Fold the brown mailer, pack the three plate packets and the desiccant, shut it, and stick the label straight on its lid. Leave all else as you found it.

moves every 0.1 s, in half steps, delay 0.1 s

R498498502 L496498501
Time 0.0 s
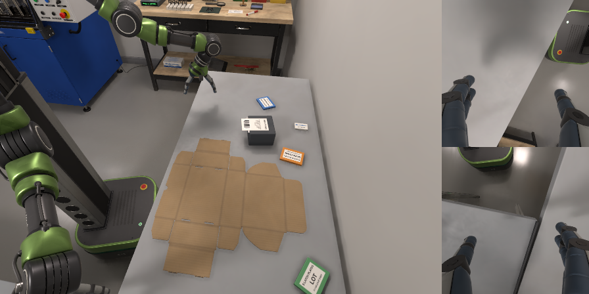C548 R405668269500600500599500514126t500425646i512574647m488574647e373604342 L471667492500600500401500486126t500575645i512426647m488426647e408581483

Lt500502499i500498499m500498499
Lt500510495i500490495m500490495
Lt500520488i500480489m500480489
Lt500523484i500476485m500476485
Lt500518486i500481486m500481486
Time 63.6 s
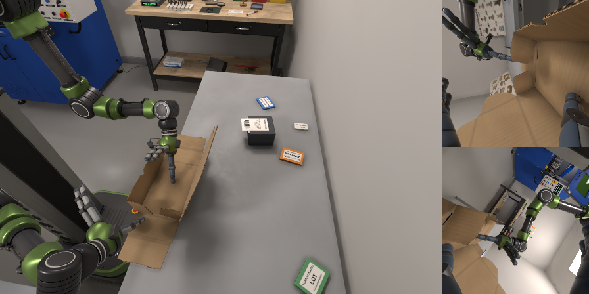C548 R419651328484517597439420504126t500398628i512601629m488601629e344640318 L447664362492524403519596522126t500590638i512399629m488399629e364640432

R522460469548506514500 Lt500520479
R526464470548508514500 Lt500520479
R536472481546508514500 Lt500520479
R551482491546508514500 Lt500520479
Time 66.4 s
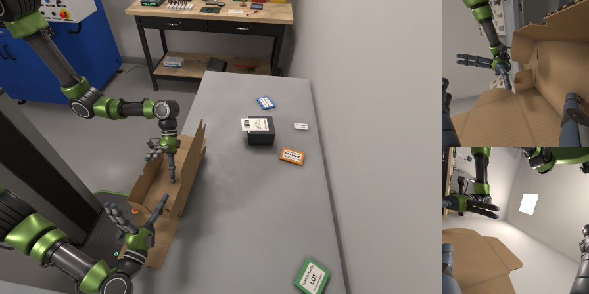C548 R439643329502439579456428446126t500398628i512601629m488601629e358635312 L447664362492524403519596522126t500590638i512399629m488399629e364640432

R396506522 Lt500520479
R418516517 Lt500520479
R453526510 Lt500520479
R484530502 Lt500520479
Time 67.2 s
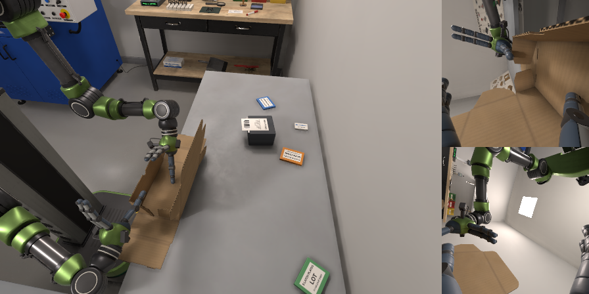C548 R422647332502439579455429446126t500399629i512601629m488601629e342640319 L447664362492524403520596522126t500590638i512399629m488399629e364640432

R512510498t500496497 Lt500520479
R500504500t500495496 Lt500520479
R490498501 Lt500520479
R486494502t500497497 Lt500520479
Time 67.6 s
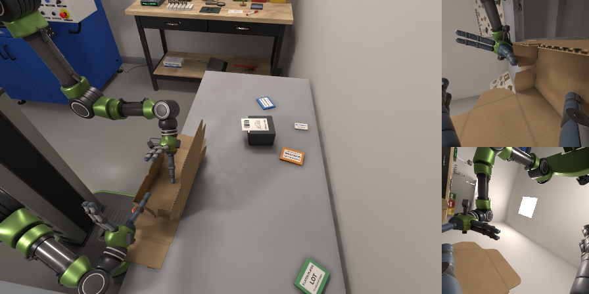C548 R424648332501439579455429446126t500397627i512601629m488601629e345639317 L447664362492524403519596522126t500590638i512399629m488399629e364640432

R484488502 Lt500520479
R486482502 Lt500520479
R490476501t500499499 Lt500520479
R494472501t500501501 Lt500520479
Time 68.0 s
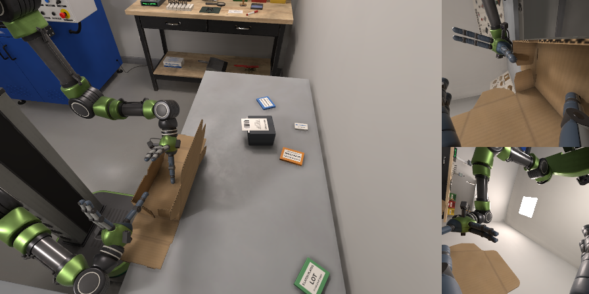C548 R422647332502439579455429446126t500395625i512601629m488601629e343640319 L447664362492524403520596522126t500590638i512399629m488399629e364640432

R496478501t500502501 Lt500520479
Lt500520479
Lt500520479
Rt500498498 Lt500520479
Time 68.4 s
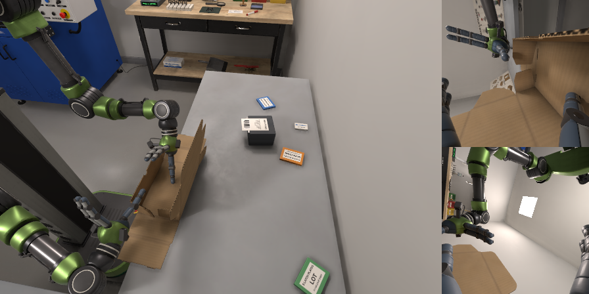C548 R421643333502439579456428446126t500399628i512601629m488601629e341640320 L447664362492524403520596522126t500590638i512399629m488399629e364640432

Lt500520479
Lt500520479
Rt500497498 Lt500520479
Lt500520479
Lt500520479
Lt500520479
Lt500520479
R500500498t500503502i500497502m500497502 Lt500520479
R498502486t500512509i500488508m500488508 Lt500520479
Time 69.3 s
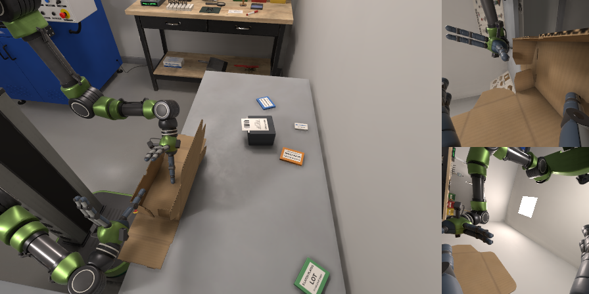C548 R421643333502439579456429446126t500397627i512601629m488601629e341640320 L447664362492524403520596522126t500590638i512399629m488399629e364640432

R495504466t500512508i500487508m500487508 Lt500520479
R491510437t500511507i500488507m500488507 Lt500520479
R490512411t500508505i500491506m500491506 Lt500520479
R485516403494502501500t500512508i500488508m500488508 Lt500520479
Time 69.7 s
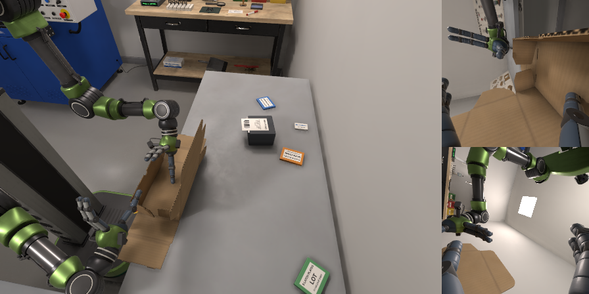C548 R421643329502439579456428446126t500409635i512589637m488589637e342640318 L447664362492524403520596522126t500590638i512399629m488399629e364640432

R482516414486502502500t500511507i500489507m500489507 Lt500520479
R480516440476506505500t500511506i500488505m500488505 Lt500520479
R479516464467508508500t500511504i500488503m500488503 Lt500520479
R480516485459510510500t500510502i500490501m500490501 Lt500520479
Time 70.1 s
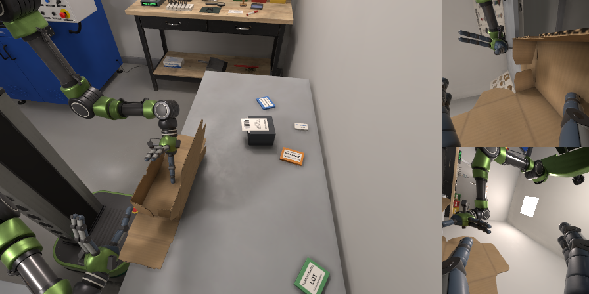C548 R418646315504444583456425451126t500422643i512576645m488576645e345639313 L447664362492524403519596522126t500590638i512399629m488399629e364640432

R479518493455510510500t500513501i500487501m500487501 Lt500520479
R479520495453510510500t500512500i500488500m500488500 Lt500520479
R479522493453512512500t500511500i500488500m500488500 Lt500520479
R481522492453512512500t500511500i500489500m500489500 Lt500520479
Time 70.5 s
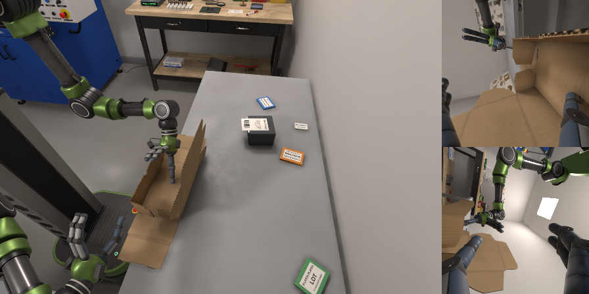C548 R415650313512465593458414472106t500437646i512560647m488560647e340640315 L447664362492524403520596522126t500590638i512399629m488399629e364640432

R481524492453512512500t500511500i500488500m500488500 Lt500520479
R479526495455512510500t500510500i500495500m500495500 Lt500520479
R479530497455510510500t500504500i500495500m500495500 Lt500520479
R476534501455510510500i500499500m500499500 Lt500520479
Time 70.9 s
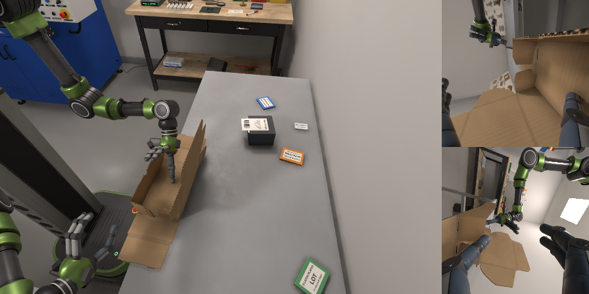C548 R412654312520490598463407498080t500450646i512547647m488547647e335641319 L447664362492524403520596522126t500590638i512399629m488399629e364640432

R474538503453510512500t500506500i500493500m500493500 Lt500520479
R471544506453512512500t500501500i500499500m500499500 Lt500520479
R469548506455512512500t500508500i500494500m500494500 Lt500520479
R474560503463510509500t500499500i500502500m500502500 Lt500520479
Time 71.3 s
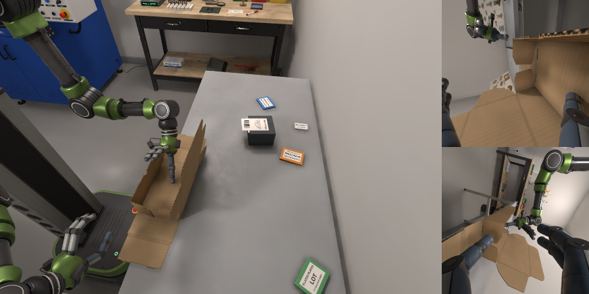C548 R409660312525516595469408524071t500455646i512543647m488543647e330642325 L447664362492524403520596522126t500590638i512399629m488399629e364640432

R484574502473506506500i500502500m500502500 Lt500520479
R503582496482504504500 Lt500520479
R521584491 Lt500520479
R544566484 Lt500520479
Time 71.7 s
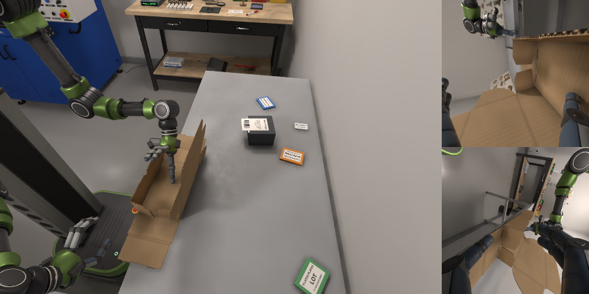C548 R406671313528533590475412541073t500454646i512544647m488544647e325642330 L446664362492524403520596522126t500590638i512399629m488399629e364640432

R564544481 Lt500520479
R570524480 Lt500520479
R566512481 Lt500520479
R548500485 Lt500520479
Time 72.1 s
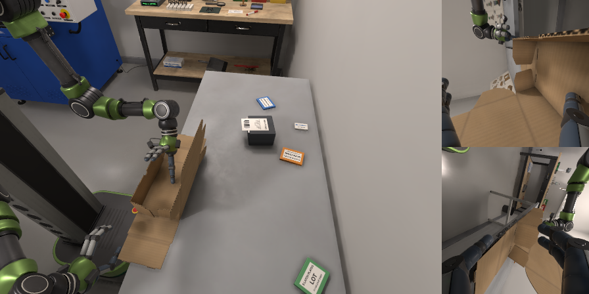C548 R414680310528535589475413542074t500454646i512545647m488545647e330642325 L447664362492524403520596522126t500590638i512399629m488399629e364640432

R529486490 Lt500520479
R515468494 Lt500520479
R512450498 Lt500520479
R515434506504500497500 Lt500520479
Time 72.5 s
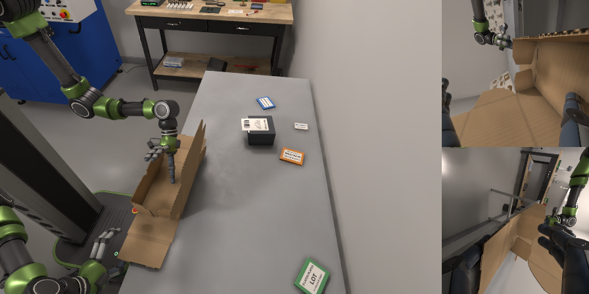C548 R420679308529535589475413542074t500454646i512545647m488545647e334641322 L447664362492524403519596522126t500590638i512399629m488399629e364640432

R520422515510498497500 Lt500520479
R524420525518498496500 Lt500520479
R524422531526496495500 Lt500520479
R525434533533494493500t500502500 Lt500520479
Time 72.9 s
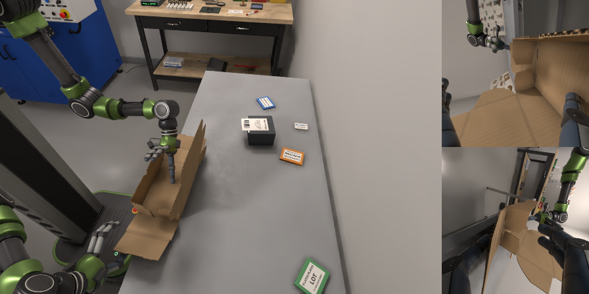C548 R423668310529532590474412539075t500453646i512545647m488545647e336641321 L447664362492524403520596522126t500590638i512399629m488399629e364640432

R523448533539490493500 Lt500520479
R522464531543486492500t500502499 Lt500520479
R522472529545484490500 Lt500520479
R520482530547484490500 Lt500520479
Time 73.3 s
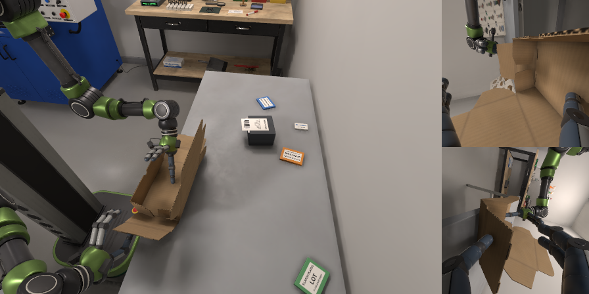C548 R427658315525513596470407521074t500454645i512545647m488545647e339640318 L447664362492524403520596522126t500590638i512399629m488399629e364640432

R518490532547484490500 Lt500520479
R516502540545484490500 Lt500520479
R516512544541486490500t500500501 Lt500520479
R512526545531488492500 Lt500520479
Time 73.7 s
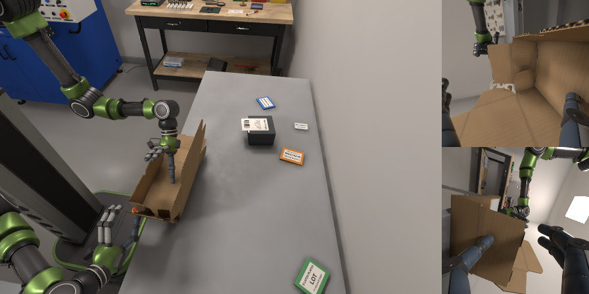C548 R429655320516487598464407494073t500455645i512545647m488545647e345639315 L447664362492524403520596522126t500590638i512399629m488399629e364640432

R510538541520492495500t500499501 Lt500520479
R507548533504498499500 Lt500520479
R503554526488504504500t500498500 Lt500520479
R502548516480508505500t500498500 Lt500520479
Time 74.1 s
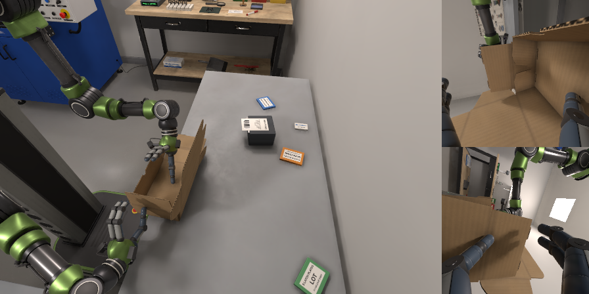C548 R431660327510473596462410479072t500455646i512545647m488545647e348638314 L447664362492524403519596522126t500590638i512399629m488399629e364640432

R500538512478510505500 Lt500520479
R499524508484508504500t500497500 Lt500520479
R499512506490504501500t500496500 Lt500520479
Lt500520479
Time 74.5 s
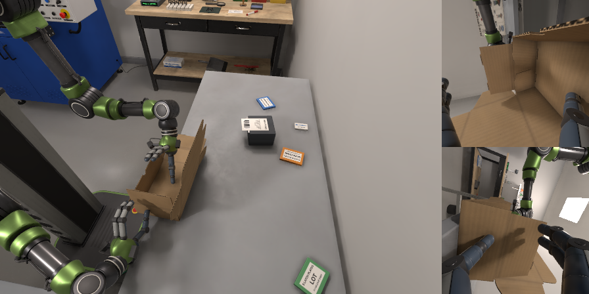C548 R431667329515483597463408490072t500456646i512545647m488545647e345639317 L447664362492524403520596522126t500590638i512399629m488399629e364640432

R500500502 Lt500520479
Rt500496500 Lt500520479
Lt500520479
Lt500520479
R500500502 Lt500520479
Lt500520479
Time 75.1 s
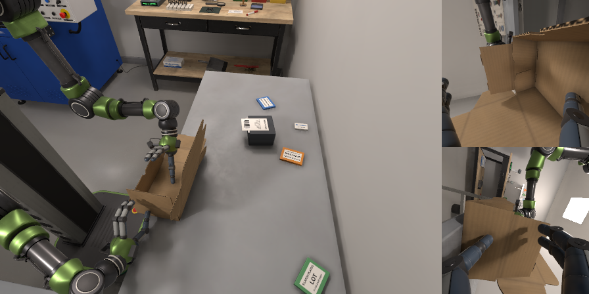C548 R431667329516485598463407492074t500454645i512545647m488545647e345639317 L447664362492524403520596522126t500590638i512399629m488399629e364640432

Lt500520479
Lt500520479
Lt500520479
Lt500520479
Lt500520479
Lt500520479
Lt500520479
Lt500520479
Lt500520479
Lt500520479
R501500504496502503500 Lt500520479
R501498508490504503500 Lt500520479
R502496512478508505500 Lt500520479
R500494516469510506500 Lt500520479
R501494520461514509500 Lt500520479
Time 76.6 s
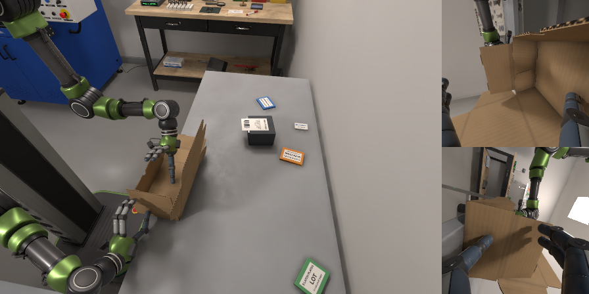C548 R432667330519492598465406499074t500453645i512545647m488545647e343640318 L447664362492524403520596522126t500590638i512399629m488399629e364640432

R501494520459516510500 Lt500520479
R503496520457516510500 Lt500520479
R503496520457516510500 Lt500520479
R505496520455516510500t500502500 Lt500520479
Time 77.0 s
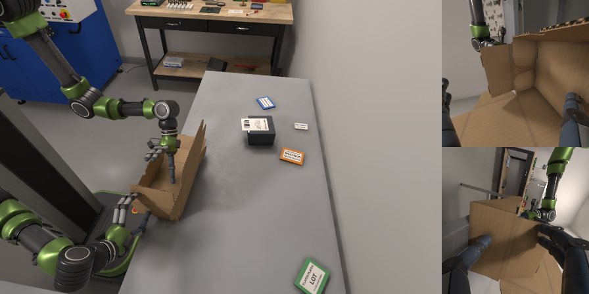C548 R432667333526516595471407523077t500451646i512546647m488545647e336641323 L447664362492524403520596522126t500590638i512399629m488399629e364640432

R505498520455518510500 Lt500520479
R505498520455518508500i500499500 Lt500520479
R505502520455518508500 Lt500520479
R507502519455518508500t500501500 Lt500520479
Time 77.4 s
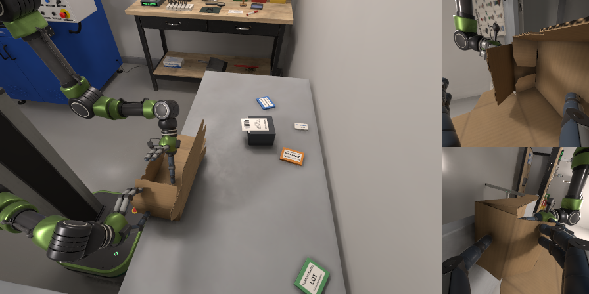C548 R433667336533539586478415547075t500453645i512546646m488545647e331642326 L447664362492524403520596522126t500590638i512399629m488399629e364640432

R507504519455518510500 Lt500520479
R509504519455518510500i500498500 Lt500520479
R509506519455518510500 Lt500520479
R508508517455518508500i500498501 Lt500520479
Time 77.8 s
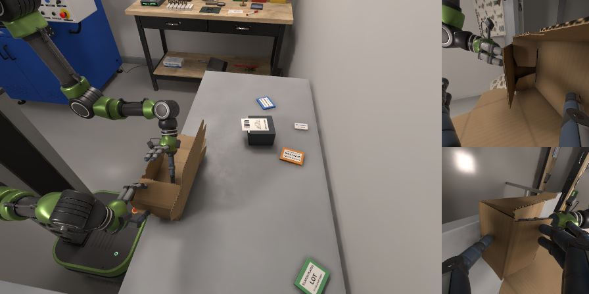C548 R434669339537560571488428568074t500454645i512546646m488545647e329642327 L446664362492524403520596522126t500590638i512399629m488399629e364640432

R508510515455518508500 Lt500520479
R508510515455516508500 Lt500520479
R508512513455516510500 Lt500520479
R508512513461514509500i500497500 Lt500520479
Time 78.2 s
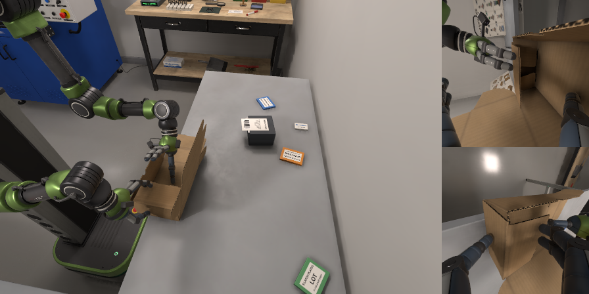C548 R435670341540577550498446584075t500454645i512546647m488545647e329642328 L446664362492524403520596522126t500590638i512399629m488399629e364640432

R505510509469512506500 Lt500520479
R503508506480508505500i500496500 Lt500520479
Ri500496500 Lt500520479
Ri500496500 Lt500520479
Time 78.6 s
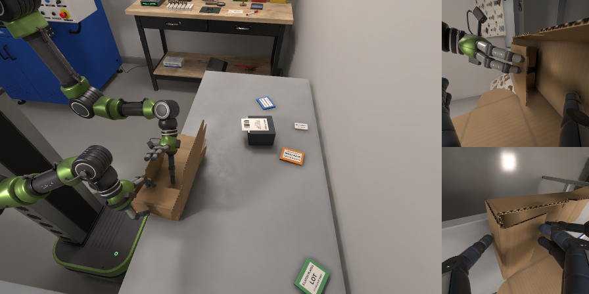C548 R436671342540585535505460592074t500454645i512546646m488545647e332642328 L446664362492524403520596522126t500590638i512399629m488399629e364640432

Ri500496500 Lt500520479
R502504498498500500500 Lt500520479
Ri500495501 Lt500520479
Lt500520479
Lt500520479
Lt500520479
